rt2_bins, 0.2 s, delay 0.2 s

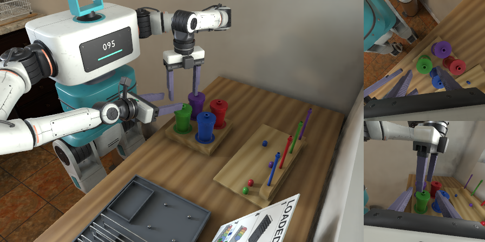R 334 77 1045, 8 95 -31, 100 -9 0, 78. L 340 145 1043, 0 -1 -100, 48 88 -1, 82. Base. Camera 855 -512 1578, -49 62 -62, 78 62 1

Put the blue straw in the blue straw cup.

0 128 128 128 128 128 128 99 128 128 128 128 128 128 92 128 128 135
